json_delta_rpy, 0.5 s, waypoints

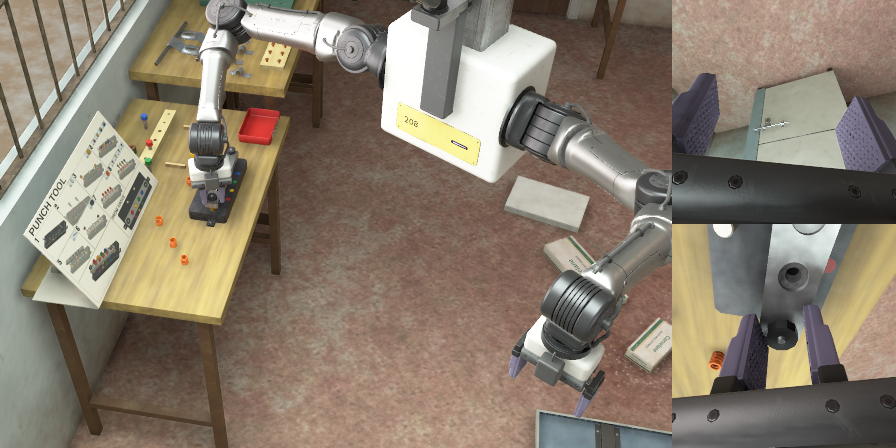R 336 -453 71, 0 0 -100, -78 63 -1, 31. L 577 511 436, 0 0 -100, 0 100 0, 94. Base. Camera 1327 686 1428, -57 -44 -70, -63 78 2

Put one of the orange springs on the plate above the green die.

{"right": {"position": {"x": 6.3, "y": -7.8, "z": 30.0}}, "left": {"position": {"x": -0.1, "y": -0.1, "z": -0.8}}}
